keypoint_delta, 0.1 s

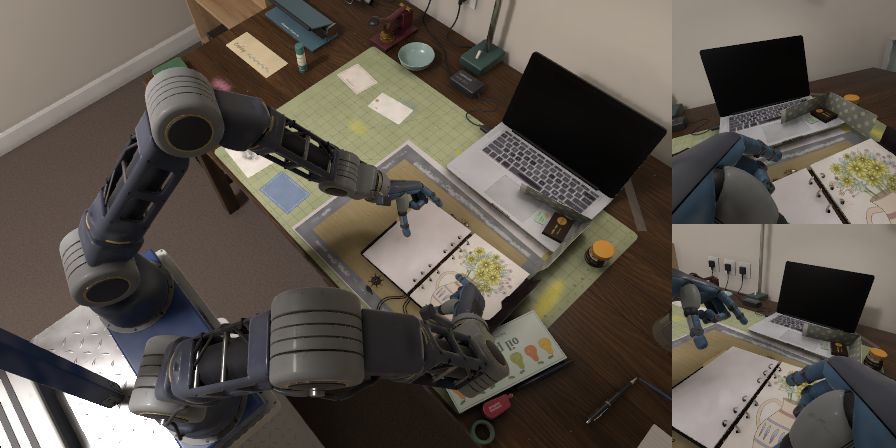R 139 889 349, -45 76 46, 72 1 69, 61, tips 13 -10 103, 13 89 104, 5 37 62, -9 34 56. L 116 890 522, 44 76 -48, -72 -1 -69, 60, tips 13 10 103, 13 -89 104, 5 -37 62, -8 -34 56. Camera 1764, -6 86 50, 100 7 0

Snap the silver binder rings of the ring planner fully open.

R501500499496500496502500503t500500500i500500500m500500500r500500500 L500500501496499496502500502t500501500i500500500m500500500r500500500
